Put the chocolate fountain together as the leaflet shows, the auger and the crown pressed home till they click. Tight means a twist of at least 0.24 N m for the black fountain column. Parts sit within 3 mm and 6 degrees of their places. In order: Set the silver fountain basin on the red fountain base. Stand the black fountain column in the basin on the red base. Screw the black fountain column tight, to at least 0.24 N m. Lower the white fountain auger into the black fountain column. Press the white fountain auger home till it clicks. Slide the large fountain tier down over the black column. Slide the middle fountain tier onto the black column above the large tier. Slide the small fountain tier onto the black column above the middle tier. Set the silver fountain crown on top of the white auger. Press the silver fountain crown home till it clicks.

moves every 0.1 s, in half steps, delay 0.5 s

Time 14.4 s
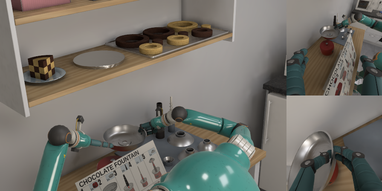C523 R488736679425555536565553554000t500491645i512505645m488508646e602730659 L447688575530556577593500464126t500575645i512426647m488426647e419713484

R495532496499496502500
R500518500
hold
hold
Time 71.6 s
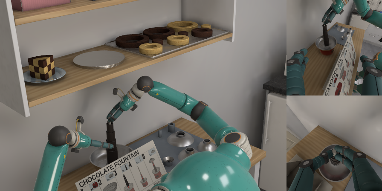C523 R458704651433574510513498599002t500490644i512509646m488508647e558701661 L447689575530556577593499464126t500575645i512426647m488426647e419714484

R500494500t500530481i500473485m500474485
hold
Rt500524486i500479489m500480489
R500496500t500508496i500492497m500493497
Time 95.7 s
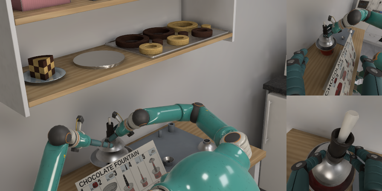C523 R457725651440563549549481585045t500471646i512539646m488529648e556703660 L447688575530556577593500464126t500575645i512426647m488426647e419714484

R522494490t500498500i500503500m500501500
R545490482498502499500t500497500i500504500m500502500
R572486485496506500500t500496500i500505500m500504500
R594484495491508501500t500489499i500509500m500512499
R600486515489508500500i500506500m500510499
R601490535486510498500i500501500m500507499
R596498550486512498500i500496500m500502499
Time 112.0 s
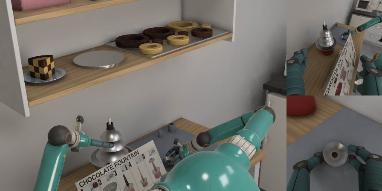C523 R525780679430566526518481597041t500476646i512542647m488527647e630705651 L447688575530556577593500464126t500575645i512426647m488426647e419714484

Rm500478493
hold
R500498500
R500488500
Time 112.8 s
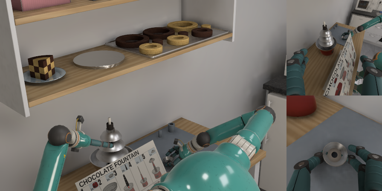C523 R525780679430566526518481597041t500475647i512542647m488523647e630705651 L447688575530556577593500464126t500575645i512426647m488426647e419713484

R500476500
R500488500
hold
hold
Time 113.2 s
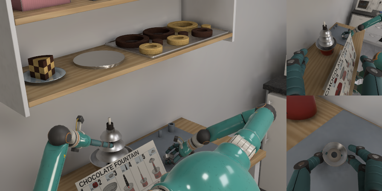C523 R525774679430566526518481597041t500475647i512542647m488523646e631700650 L447688575530556577593500464126t500575645i512426647m488426647e419713484

hold
R489480495500502500500
R479456489500504500500
R465430480500506500500
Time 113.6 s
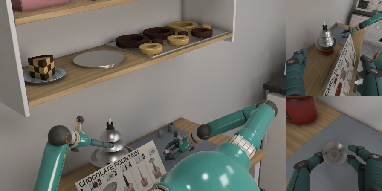C523 R525770679430566526518481597041t500475647i512542647m488523646e631697650 L447688575530556577593500464126t500575645i512426647m488426647e419714484

R456414477500506500500
R448406473500504500500
R445404470500504500500e468490519
R444404469500506500500
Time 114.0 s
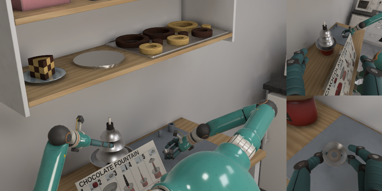C523 R523767678430566526519481596041t500475647i512542647m488523646e631697650 L447688575530556577593500464126t500575645i512426647m488426647e419714484

R444406469500506500500
R444408469500506500500
R441408470499506502500
R439410469499506502500
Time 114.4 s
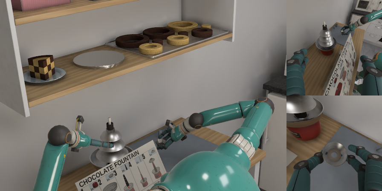C523 R512746673431566530523481595041t500475647i512542647m488523646e626694652 L447688575530556577593500464126t500575645i512426647m488426647e419714484

R437412470500506500500
R435412470500506500500
R435414470500506500500
R431416468500506500500
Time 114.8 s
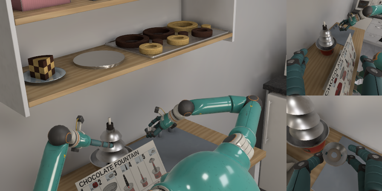C523 R499726667433566533527481594041t500475647i512542647m488523646e612695659 L447688575530556577593500464126t500575645i512426647m488426647e419713484

R428422469500506500500
R424432469499506502500
R423448471499506502500
R424474478
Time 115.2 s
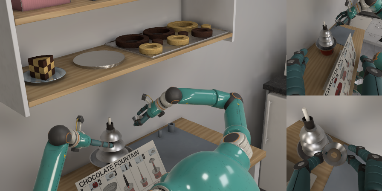C523 R485707660434566536532481593041t500475647i512542647m488523646e591692664 L447688575530556577593500464126t500575645i512426647m488426647e419713484

R433496484502504501500
R447516490
R466524494499504502500
R484530497
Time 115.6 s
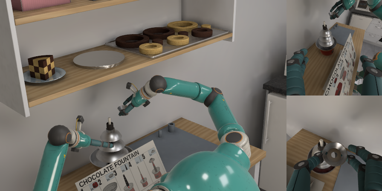C523 R469693654436566539536481591041t500475647i512542647m488523646e568684661 L447688575530556577593500464126t500575645i512426647m488426647e419713484

R496532498
R500522500
hold
hold
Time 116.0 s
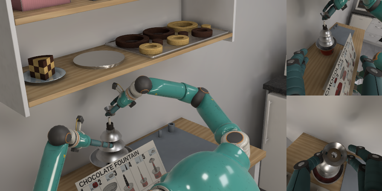C523 R458694652437566540538481591041t500475647i512542647m488523646e558683658 L447688575530556577593500464126t500575645i512426647m488426647e419713484

R500506500
R500514500502500501500
R500518500
R500520500
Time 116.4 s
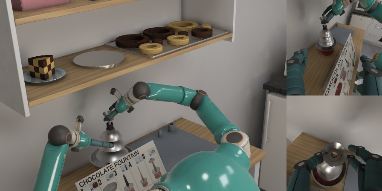C523 R457699651437566541539482590041t500475647i512542647m488523646e557686658 L447688575530556577593500464126t500575645i512426647m488426647e419714484

R500520500
R502520501
R502518501
R500516500
hold
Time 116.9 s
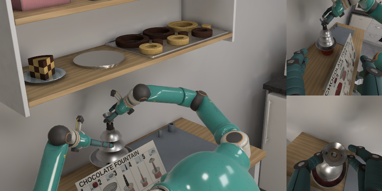C523 R457701651436565541539481590041t500475647i512542647m488523646e557688659 L447688575530556577593500464126t500575645i512426647m488426647e419714484

hold
R501500498
hold
Rt500508498m500500501
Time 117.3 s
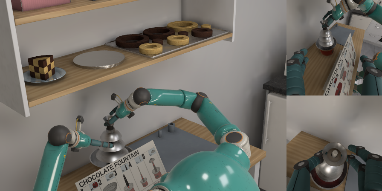C523 R457706651436565541539481590041t500475647i512542647m488523646e558690660 L447688575530556577593500464126t500575645i512426647m488426647e419714484

R500502500t500503499m500500501
Rt500499500i500501500m500500499
R500492500t500497500i500503500m500500499
R500478500503498499500t500496500i500504500m500501499
R500466500503496497500t500495500i500505500m500503500
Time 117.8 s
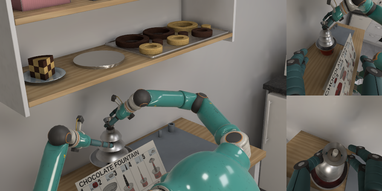C523 R457707651436565541539481590041t500475647i512542647m488523646e558690660 L447688575530556577593500464126t500575645i512426647m488426647e419714484

R501464498503496497500t500482499i500511500m500516500
R501472498503496499500t500482498i500507500m500518499
R500480500503498499500i500503500m500516499
R500490500t500498499i500497500m500505499
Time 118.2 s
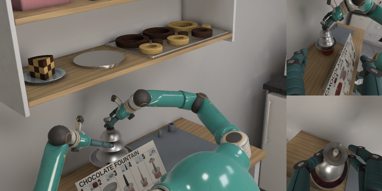C523 R457706651437565541539481590045t500473647i512544647m488526647e558689659 L447688575530556577593500464126t500575645i512426647m488426647e419714484

Rt500503500i500495500m500498500
Rt500505500i500493500
R500500500i500493500
Rt500502500i500493500
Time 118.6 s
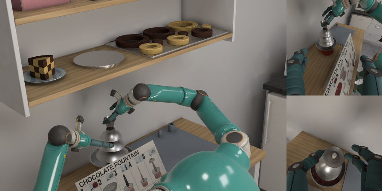C523 R457700651436565541536478591069t500459646i512552647m488537647e557686658 L447688575530556577593500464126t500575645i512426647m488426647e419714484

Rt500504500i500496500m500495500
Rt500512500i500490500m500488500
Ri500488500m500488500
Rt500512500i500488500m500488500
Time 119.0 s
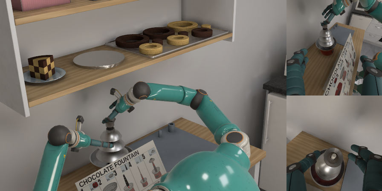C523 R457698651437565541536477591069t500458645i512547647m488541646e557686658 L447688575530556577593500464126t500575645i512426647m488426647e419714484

Rt500504500i500488500m500495500
Rt500504500i500495500m500495500
Rt500504500i500495500m500496500
Rt500504499i500497499m500497499
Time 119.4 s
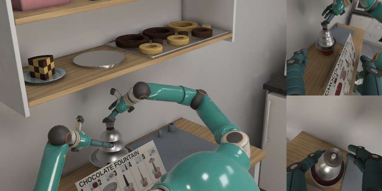C523 R457698651437565541536477591054t500465645i512539647m488534646e557686658 L447688575530556577593500464126t500575645i512426647m488426647e419714484

Rt500515496i500487497m500489497
Rt500505499i500495499m500496499
Rt500513496i500489497m500489497
R500504500t500493503i500504502m500505502
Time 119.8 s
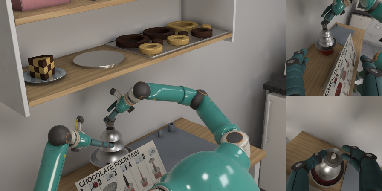C523 R457698651437565541536477591037t500473645i512527647m488526646e557686658 L447688575530556577593500464126t500575645i512426647m488426647e419714484

R500508500i500505502
R499512502
R499514502t500496501m500503501
R502518501
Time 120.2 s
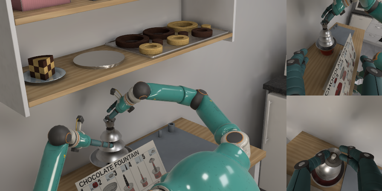C523 R457698651437565541536477591019t500483643i512519645m488518645e557686658 L447688575530556577593500464126t500575645i512426647m488426647e419714484

R502528501t500497500
R499534502m500501500
R499538502t500494501
R500542504t500493502
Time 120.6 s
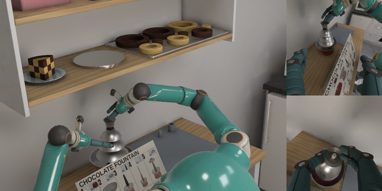C523 R457700651436565541536478591027t500478645i512522647m488522646e557687659 L447688575530556577593500464126t500575645i512426647m488426647e419713484

R502542505t500490503
Rt500489504
R502538505t500487504
R502530505t500486504
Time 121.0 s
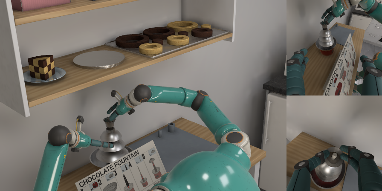C523 R457701651435563542536478590025t500481644i512523647m488523646e558688659 L447688575530556577593500464126t500575645i512426647m488426647e419714484

R502518505t500485505m500501501
R502508505t500484505
R501500503t500484505
R500494500t500485504
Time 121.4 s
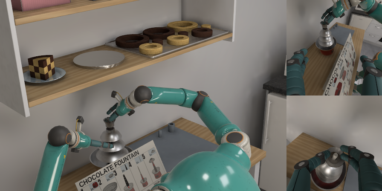C523 R457701650434562542536478591024t500482643i512523647m488523646e558688659 L447689575530556577593499464126t500575645i512426647m488426647e419714484

R497492497t500486503
R496492494501498498500
R497498497t500496500m500499500
Rt500508498
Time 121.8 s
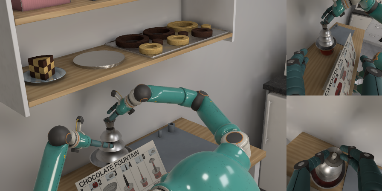C523 R457700651436565541536478591027t500478645i512523647m488521646e558687659 L447689575530556577593499464126t500575645i512426647m488426647e419714484

Rt500511497
hold
hold
R500504500
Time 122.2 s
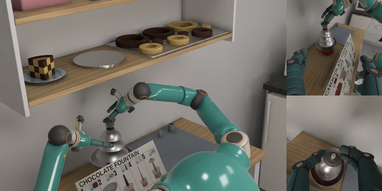C523 R457699651436565541535477591042t500464649i512523647m488524647e557686658 L447688575530556577593500464126t500575645i512426647m488426647e419713484

Rt500501500
R499504502
hold
hold
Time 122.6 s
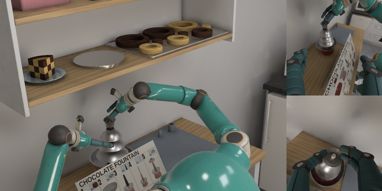C523 R457699651436565541535477591031t500474646i512523647m488523647e557686658 L447688575530556577593500464126t500575645i512426647m488426647e419713484

Rm500501500
R500500500t500491500i500509500m500509500
R500498500t500483500i500517500m500517500
hold
R500502500
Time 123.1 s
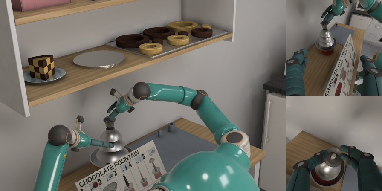C523 R457699651436565541535477591030t500476646i512523647m488523647e557686658 L447688575530556577593500464126t500575645i512426647m488426647e419713484

R500514500
R500526500499502502500
R499536502
R499538502497502501500
R500530500
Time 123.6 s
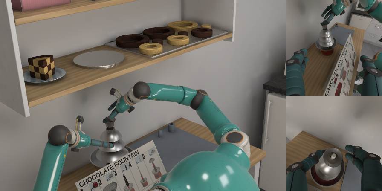C523 R457699651436565541535477591059t500461646i512537647m488537647e557686658 L447688575530556577593500464126t500575645i512426647m488426647e419713484

R500522500
hold
hold
hold
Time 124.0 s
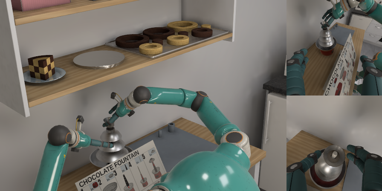C523 R457705651436565541537479591063t500459646i512539647m488539647e558689659 L447688575530556577593500464126t500575645i512426647m488426647e419714484

hold
hold
hold
hold
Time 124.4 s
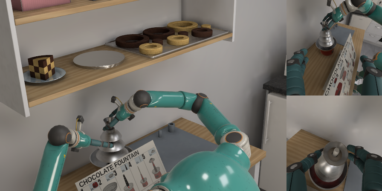C523 R457708651436565541537479591063t500459646i512539647m488539647e558691660 L447688575530556577593500464126t500575645i512426647m488426647e419714484

Rt500517500i500503500m500484500
R500500500
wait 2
Rt500503500m500496500
Rt500504499m500494499
Rt500506499m500492498
Rt500507498m500490497
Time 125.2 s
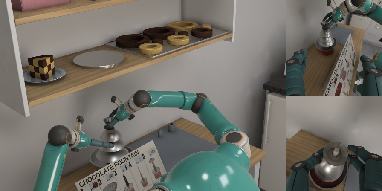C523 R457708651436565541537479591043t500474646i512542647m488526647e558691660 L447688575530556577593500464126t500575645i512426647m488426647e419714484

Rt500508498m500489496
Rt500509497m500488495
Rm500487495
hold
hold
R502498501
R502496501
R502494501
hold
R500494500
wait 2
R503496499t500501500m500499500
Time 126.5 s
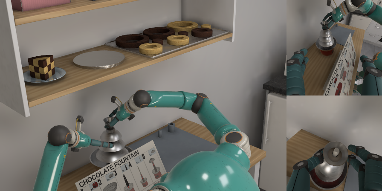C523 R457708651436565541536479591041t500475646i512542647m488524646e558691660 L447688575530556577593500464126t500575645i512426647m488426647e419714484

R505498498t500501500m500501500
R521494487t500499500i500502500m500501500
R543490477498502499500t500498500i500503500m500502500
R566486463496500500500t500496500i500505500m500503500
R582488457492498499500t500487500i500509500m500512500e554482510
R589492456484496497500t500480500i500516500m500520500
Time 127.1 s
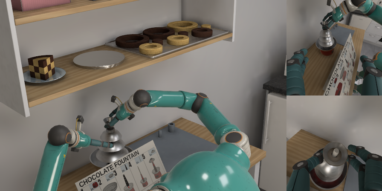C523 R457707651436565541537479591043t500474646i512542647m488525647e559690660 L447688575530556577593500464126t500575645i512426647m488426647e419713484

R591494456476496494500t500474499i500521500m500526500
R590498458475500493500t500479500i500518500m500522500
R584498462479502493500t500487499i500509499
R565498471485500494500i500500499
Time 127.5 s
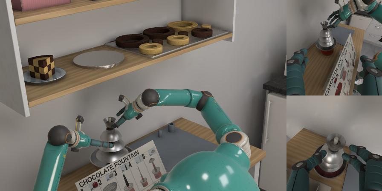C523 R470704644436566539537482591052t500469646i512547647m488529647e567688661 L447688575530556577593500464126t500575645i512426647m488426647e419714484

R542498479492500494500i500496500
R520500489i500494500
R506500496498500499500i500494500
Ri500494500
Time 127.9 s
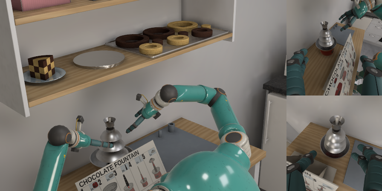C523 R489703635438573528536496593102t500443646i512568647m488556647e580686663 L447688575530556577593500464126t500575645i512426647m488426647e419714484

Ri500496500
hold
hold
hold
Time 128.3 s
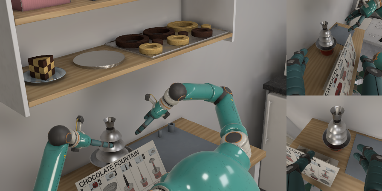C523 R495703632439575525536498593102t500442645i512563647m488557647e584685663 L447688575530556577593500464126t500575645i512426647m488426647e419714484

hold
hold
hold
hold
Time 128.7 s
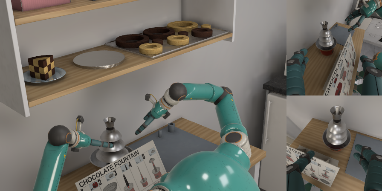C523 R495703632439575525536499593100t500441645i512559647m488557647e584685663 L447688575530556577593500464126t500575645i512426647m488426647e419714484

hold
hold
hold
hold
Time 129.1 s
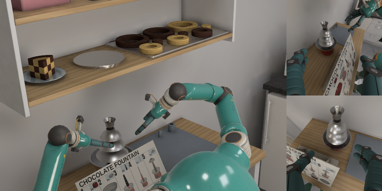C523 R495703632439575525536499593100t500441645i512558647m488557647e584685663 L447688575530556577593500464126t500575645i512426647m488426647e419714484

done
